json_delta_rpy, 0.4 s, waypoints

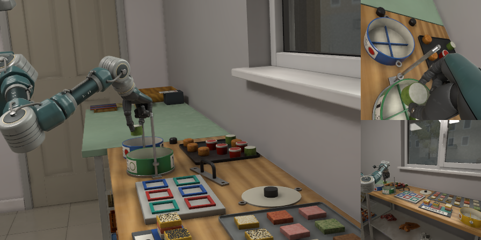R 285 -460 987, 0 0 -100, 98 19 0, 18, tips 15 24 124, 15 71 125, 6 43 69, -10 41 61, -21 40 55. Base. Camera -722 -1538 1272, 74 65 -18, 65 -76 -7

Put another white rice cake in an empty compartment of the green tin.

{"arm": {"position": {"x": 0.0, "y": 0.4, "z": -46.7}, "rotation": {"roll": -0.1, "pitch": 0.0, "yaw": -0.1}, "grip": 0.03, "thumb": {"thumb_x": 0.1, "thumb_y": 3.8, "thumb_z": -0.6}, "index": {"index_x": 0.3, "index_y": -3.6, "index_z": -0.6}, "middle": {"middle_x": -0.1, "middle_y": 0.0, "middle_z": -0.1}, "ring": {"ring_x": -0.1, "ring_y": 0.2, "ring_z": 0.4}, "little": {"little_x": 0.3, "little_y": 0.0, "little_z": 0.0}}}
